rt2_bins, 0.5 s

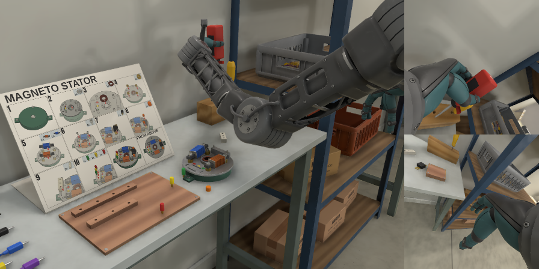R 384 -30 109, 0 0 -100, 100 0 0, 86, tips 15 -4 125, 24 97 125, 6 98 125, -10 40 66. L 755 349 277, 50 -86 -12, -86 -51 7, 35, tips 16 -20 124, 21 -70 125, 5 -70 125, -13 -70 121. Base. Camera -473 733 529, 88 -25 -41, -27 -96 1

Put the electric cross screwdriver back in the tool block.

0 128 128 128 128 128 128 26 128 128 128 128 128 128 128 128 128 128 128 128 142 123 110 128 128 128 200 128 128 128 128 128 128 128 128 128 128 128 128 128 128 128
